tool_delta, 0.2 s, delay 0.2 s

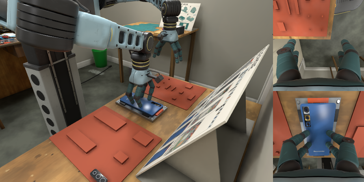R 11 367 553, 0 100 0, -64 0 -77, 41, tips 19 -30 132, 19 27 132, -19 28 132, -19 -28 132. L 151 295 826, 0 100 -1, -77 0 64, 112, tips 18 66 131, 19 -66 131, -19 -66 131, -19 66 131. Base. Camera 405, -1 51 86, 100 2 0

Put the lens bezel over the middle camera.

R500501486500500500498t500503500i500500500m500499500r500501500 L501500499500500500500t500500500i500500500m500501500r500499500 B500500500
